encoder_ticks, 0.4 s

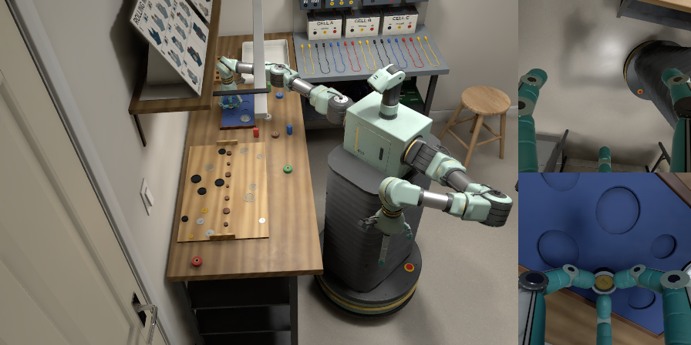R joints 94 96 -93 39 -127 110 33, 158 -835 31, -1 0 -100, 59 81 -1, 25, tips 0 -21 133, 18 9 133, -18 9 133. L joints 128 58 -106 113 -107 121 -77, 404 303 213, 0 0 -100, 0 -100 0, 142, tips 0 82 147, 71 -41 147, -71 -41 147. Torso joints 266. Base. Camera 1246 760 1451, -43 -56 -71, -75 66 -6
3118,3139,987,2488,605,3299,2425,25,0,-21,133,18,9,133,-18,9,133,3503,2705,845,3331,832,3425,1167,142,0,82,147,71,-41,147,-71,-41,147,266,0,0,2048

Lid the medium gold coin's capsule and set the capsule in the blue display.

3115,3138,951,2484,654,3264,2440,10,0,-14,128,7,4,126,-8,4,127,3503,2704,845,3332,832,3425,1168,142,0,82,147,71,-41,147,-71,-41,147,266,0,0,2048
